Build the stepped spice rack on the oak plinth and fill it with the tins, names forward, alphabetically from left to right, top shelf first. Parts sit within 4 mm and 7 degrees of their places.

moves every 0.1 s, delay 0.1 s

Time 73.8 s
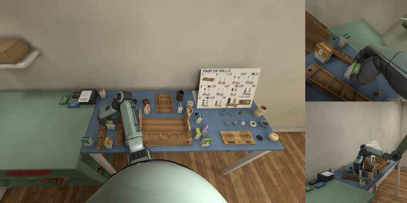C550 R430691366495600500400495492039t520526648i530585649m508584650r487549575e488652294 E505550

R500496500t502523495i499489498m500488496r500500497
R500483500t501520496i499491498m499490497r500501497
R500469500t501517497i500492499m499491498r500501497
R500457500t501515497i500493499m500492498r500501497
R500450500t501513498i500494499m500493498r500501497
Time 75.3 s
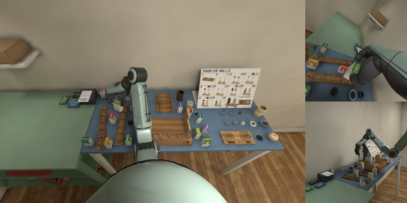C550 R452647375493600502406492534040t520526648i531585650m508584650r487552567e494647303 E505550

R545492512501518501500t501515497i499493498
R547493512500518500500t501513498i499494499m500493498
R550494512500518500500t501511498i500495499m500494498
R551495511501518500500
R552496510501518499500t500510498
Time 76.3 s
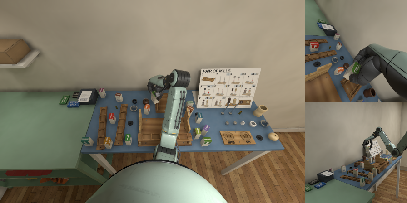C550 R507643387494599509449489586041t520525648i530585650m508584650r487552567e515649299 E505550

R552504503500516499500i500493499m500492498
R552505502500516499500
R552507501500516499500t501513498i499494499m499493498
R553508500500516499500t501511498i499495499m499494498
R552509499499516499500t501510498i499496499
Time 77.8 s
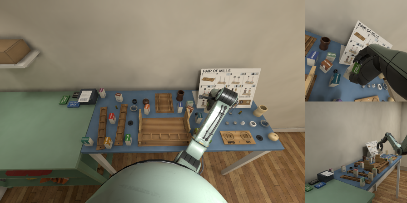C550 R595666383502600506545494589041t520525649i530585650m508584650r487552567e537649290 E505550

R535529491499518499500
R531536491500516499500
R527541492500514499500
R516538495499509499500
R506532498
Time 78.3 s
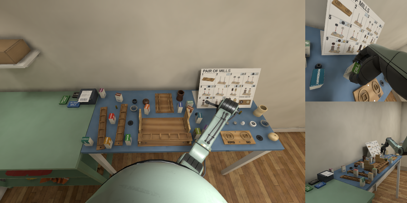C550 R611685379503600503568495573041t520525649i530585650m508584650r487552567e538649288 E505550

R500520500500501500500
R499509501
hold
hold
hold
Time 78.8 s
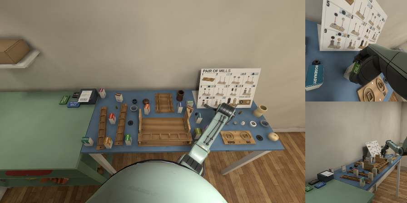C550 R611691379503600503569495572041t520525649i530585650m508584650r487552567e538650287 E505550

Rt500509499i500496500m500495499
Rt500503500i500499500m500498500
Rt500499500i500501500m500501500
hold
Rt500499500i500501500m500501500
Ri500501500m500501500
Rt500499500i500501500
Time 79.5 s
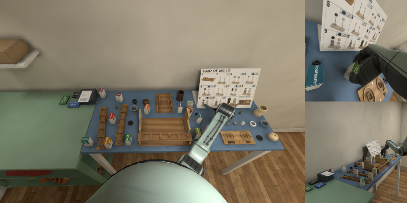C550 R611691379503600503569495572044t520523649i531587650m508586650r487552567e538650287 E505550

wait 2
R500499499t500501500m500502500r500498504
Rr500498506
R500499500m500502499r500499506
R500496500t500501500r500499507
R500482500
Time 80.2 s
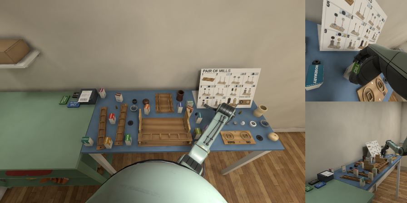C550 R611690379503600503569495572046t520523649i531588650m508588650r487550573e538650287 E505550

R499467500
R493459500500497500500
R485460498500492500500r500499501
R476468497500487500500r500499502
R468478497499483500500
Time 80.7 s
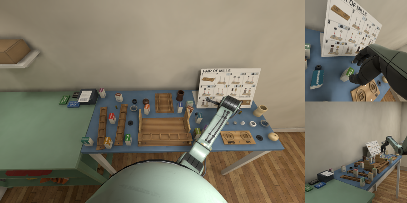C550 R607672378504600504563494578045t520524649i531588650m508589649r487549578e538649288 E505550

R464486497499481501500
R462489496499481501500
R459491496500481501500
R456493496500481501500
R452494496499480501500
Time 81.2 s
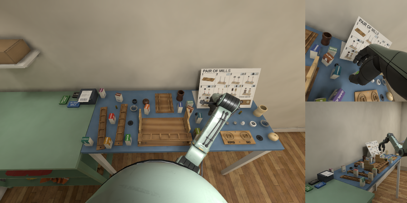C550 R586664376502600505532495595045t520524649i531588650m508589649r487548579e533653284 E505550

R448495495499480501500
R446496496499481501500
R445497496499482501500
R445497496499482501500
R444498496499482502500
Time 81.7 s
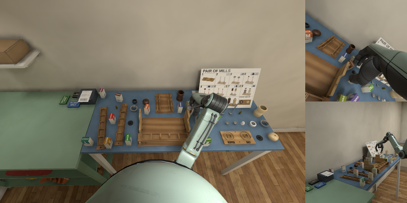C550 R557661373501600504497496600045t520524649i531588650m508589649r487548579e525656282 E505550

R444499496500483502500
R445499496500483501500
R445499497499484501500
R444500497499484501500
R444501497500484501500
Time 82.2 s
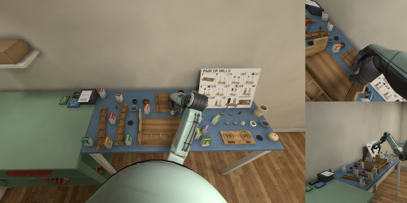C550 R527660371500600504466496594045t520524649i531588650m508589649r487548579e516658280 E505550

R445501497500484501500
R445501498500484501500
R444501498499484501500
R444502498499484501500
R445502498500484501500
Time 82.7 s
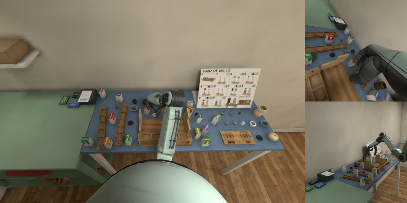C550 R496661369499600503439497579045t520524649i531588650m508589649r487548579e508659281 E505550

R445502498500483501500
R445502498500483501500
R445503499500483501500
R445504499500483501500
R445505499500482501500
